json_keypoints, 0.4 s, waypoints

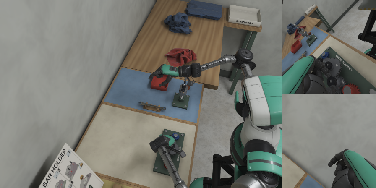R 564 -242 231, 61 10 -79, 78 13 61, 39, tips 15 9 124, 16 84 126, 6 43 74, -10 40 66, -22 40 60. L 420 80 72, 1 0 -100, 22 98 0, 9, tips 15 -30 124, 16 -66 125, 6 -44 73, -10 -40 65, -21 -39 58. Base. Camera 404 799 1142, 16 -70 -70, -96 -26 4
{"right": {"points": [491.2, -253.1, 325.9, 540.7, -245.4, 212.9, 586.9, -237.7, 249.2], "thumb": [15.2, 9.3, 124.5], "index": [15.6, 83.8, 125.7], "middle": [6.2, 43.3, 73.9], "ring": [-9.9, 40.2, 66.1], "little": [-21.7, 39.5, 59.6]}, "left": {"points": [419.5, 80.7, 191.9, 423.4, 94.5, 71.9, 417.0, 65.9, 72.0], "thumb": [15.3, -30.4, 123.8], "index": [15.8, -65.7, 125.1], "middle": [6.2, -43.5, 72.9], "ring": [-9.6, -39.9, 64.6], "little": [-21.2, -39.1, 58.2]}, "base": [0.0, 0.0, 0.000]}

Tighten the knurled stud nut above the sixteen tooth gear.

{"right": {"points": [491.4, -253.1, 325.8, 540.8, -245.5, 212.7, 587.2, -237.7, 249.2], "thumb": [15.3, 9.1, 124.4], "middle": [6.3, 44.0, 73.3], "ring": [-9.9, 40.2, 66.2], "little": [-21.5, 39.5, 59.6]}, "left": {"points": [420.5, 79.2, 191.6, 425.8, 87.8, 71.6, 415.2, 70.8, 71.6], "thumb": [17.3, -53.7, 115.2], "index": [19.1, -39.7, 115.3], "middle": [6.2, -43.6, 68.9], "ring": [-9.6, -39.9, 60.4], "little": [-20.3, -40.1, 55.0]}}
